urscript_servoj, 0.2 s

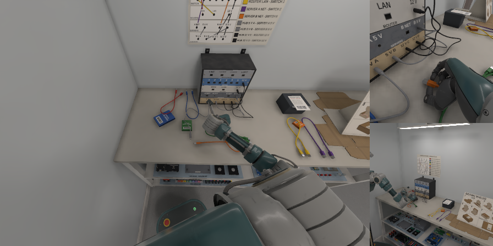R joints 1 41 -18 106 -9 -89 133, 480 -390 -1, 52 -9 -85, -15 -99 1, 9, tips 18 29 108, 19 61 109, 6 45 63, -10 43 55, -22 42 50. Torso joints 722. Base. Camera 119 -32 633, 53 -21 -82, -37 -93 0
servoj([0.0110, 0.7151, -0.3088, 1.8562, -0.1579, -1.5606, 2.3154])
rq_move(231)
set_thumb([0.018, 0.029, 0.108])
set_index([0.019, 0.061, 0.109])
set_middle([0.006, 0.045, 0.063])
set_ring([-0.010, 0.043, 0.055])
set_little([-0.022, 0.042, 0.050])
set_torso([0.722])
set_base([0.000, 0.000, 0.0000])

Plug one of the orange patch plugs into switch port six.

servoj([0.0108, 0.7154, -0.3082, 1.8571, -0.1577, -1.5612, 2.3154])
rq_move(219)
set_thumb([0.018, 0.028, 0.106])
set_index([0.018, 0.067, 0.108])
set_middle([0.006, 0.045, 0.070])
set_ring([-0.010, 0.041, 0.061])
set_little([-0.021, 0.040, 0.055])
set_base([0.000, 0.000, -0.0003])
